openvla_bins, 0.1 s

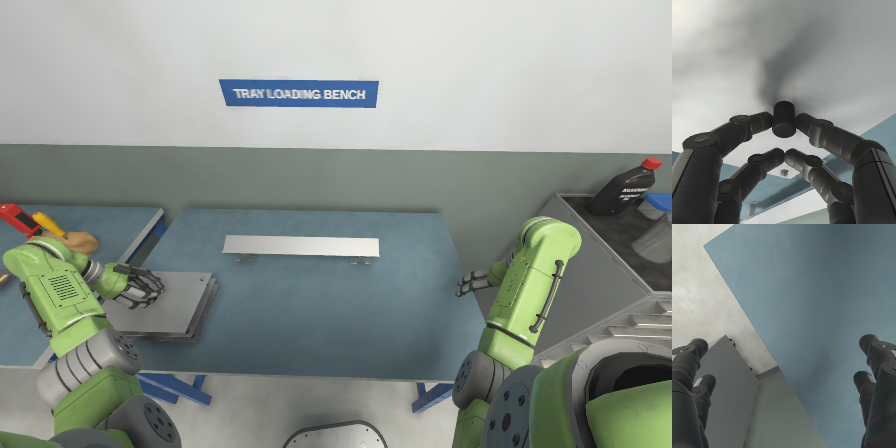R 417 206 655, 0 70 71, -88 -34 33, 126, tips 18 -74 147, 18 74 147, -18 74 147, -18 -74 147. L -534 199 707, 37 50 79, -46 -64 62, 17, tips 18 16 146, 18 -17 147, -18 -6 147, -18 8 146. Base. Camera 750, 0 -70 -71

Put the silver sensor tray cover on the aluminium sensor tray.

128 128 128 128 128 128 255 128 128 128 128 128 128 128 128 128 128 128 128 128 128 128 128 128 128 39 128 129 128 128 126 128 128 126 128 128 130 128 128 128 128
